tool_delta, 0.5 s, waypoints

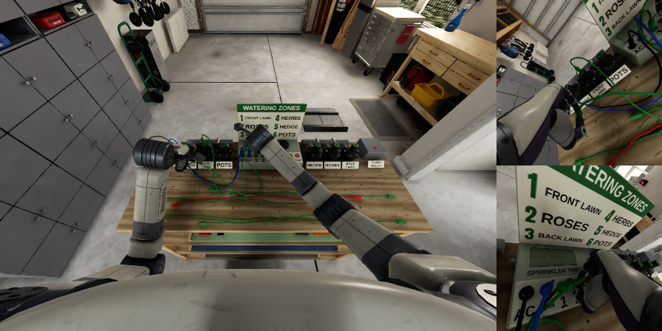R 67 569 505, -10 99 7, 57 0 82, 0, tips 19 40 103, 20 52 104, 7 45 64, -10 43 56, -22 42 51. L -237 504 372, -12 99 0, 0 0 -100, 3, tips 17 -34 106, 18 -58 108, 6 -45 63, -10 -43 56, -22 -42 51. Base. Head 0 53. Camera 1524, 0 80 60, 100 0 0

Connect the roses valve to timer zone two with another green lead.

R495501500501498501500t499495504i499507503m500499505r500499503l500499503 L501499500500500500497t501487493i503515491m500500500r500500500l501501500 B500500500
